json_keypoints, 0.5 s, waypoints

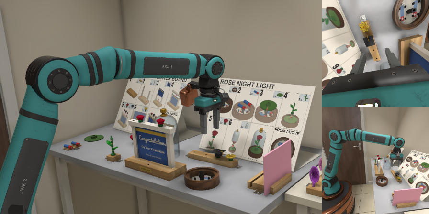R 855 -142 138, 1 5 -100, -100 2 -1, 56. Camera -245 -1061 595, 67 70 -25, 71 -70 -9
{"arm": {"points": [854.5, -148.1, 258.1, 893.3, -142.6, 138.5, 817.3, -140.9, 138.1]}}

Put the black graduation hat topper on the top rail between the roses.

{"arm": {"points": [876.8, -152.0, 237.1, 914.6, -150.1, 117.0, 838.6, -153.5, 117.1]}}
